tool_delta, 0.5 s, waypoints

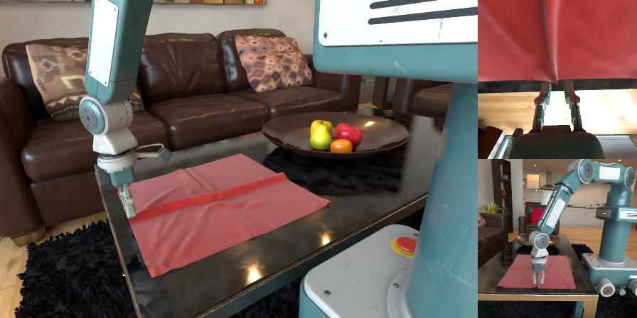R -242 306 501, 0 100 0, 53 0 -85, 20. Base. Camera 790, -2 38 92, 100 5 0

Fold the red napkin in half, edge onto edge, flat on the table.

R500502518500500501500 B500500500
